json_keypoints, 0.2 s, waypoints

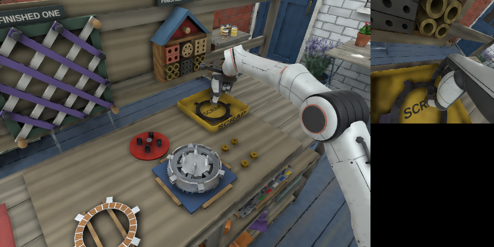R 844 -293 30, 6 13 -99, 73 -68 -5, 15, tips 25 40 155, 25 90 157, 9 64 89, -14 61 80, -31 59 73. Base. Camera 238 390 614, 59 -51 -63, -63 -77 3
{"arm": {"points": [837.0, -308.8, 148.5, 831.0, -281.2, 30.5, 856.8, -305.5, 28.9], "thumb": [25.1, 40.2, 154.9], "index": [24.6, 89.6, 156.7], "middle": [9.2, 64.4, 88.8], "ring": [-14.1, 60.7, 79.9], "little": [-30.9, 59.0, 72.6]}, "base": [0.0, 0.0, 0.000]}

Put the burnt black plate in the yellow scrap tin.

{"arm": {"points": [837.1, -308.3, 146.3, 836.5, -285.8, 28.0, 851.3, -299.7, 27.0], "thumb": [27.0, 53.9, 148.3], "index": [26.2, 79.7, 152.7], "middle": [9.2, 63.8, 89.4], "ring": [-14.5, 60.7, 79.8], "little": [-30.3, 58.9, 72.6]}, "base": [0.1, 0.0, 0.000]}
